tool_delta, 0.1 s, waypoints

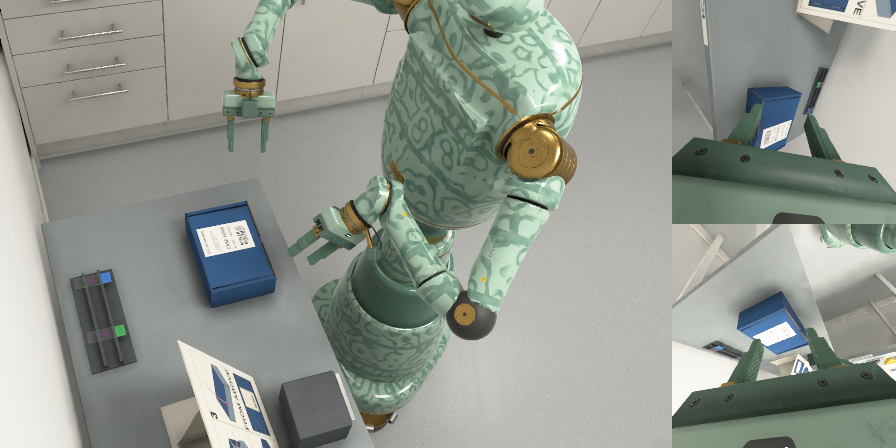R -16 1244 1124, 5 87 -50, 99 0 10, 60. L 122 1271 863, -67 69 -26, -65 -72 -25, 60. Base. Camera 1435, 12 80 59, 99 -15 0

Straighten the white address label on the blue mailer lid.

done
